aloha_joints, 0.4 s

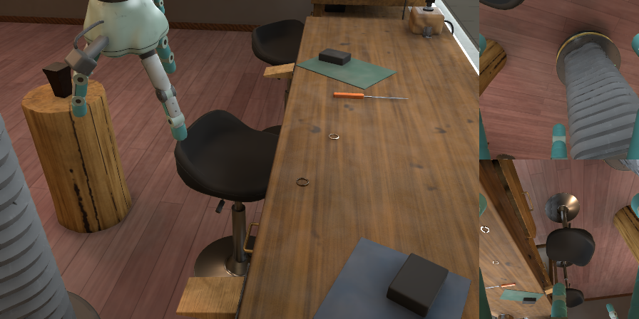R joints 2 121 5 109 -77 90 74, 369 -420 416, 12 18 -98, -13 98 17, 142, tips 0 -82 147, 71 41 147, -71 41 147. L joints 111 5 -93 69 -111 119 -66, 531 -19 399, 0 0 -100, 0 -100 0, 142, tips 0 82 147, 71 -41 147, -71 -41 147. Torso joints 343. Camera 190 -926 670, 45 69 -56, 83 -56 -2
[1.940, 0.089, -1.616, 1.202, -1.933, 2.085, -1.153, 1.00, 0.000, 0.082, 0.147, 0.071, -0.041, 0.147, -0.071, -0.041, 0.147, 0.028, 2.114, 0.087, 1.911, -1.352, 1.575, 1.296, 1.00, 0.000, -0.082, 0.147, 0.071, 0.041, 0.147, -0.071, 0.041, 0.147, 0.343]

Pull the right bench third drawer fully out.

[1.940, 0.090, -1.616, 1.202, -1.933, 2.085, -1.153, 1.00, 0.000, 0.082, 0.147, 0.071, -0.041, 0.147, -0.071, -0.041, 0.147, 0.257, 1.985, -0.247, 1.981, -1.169, 1.221, 1.186, 1.00, 0.000, -0.082, 0.147, 0.071, 0.041, 0.147, -0.071, 0.041, 0.147, 0.343]
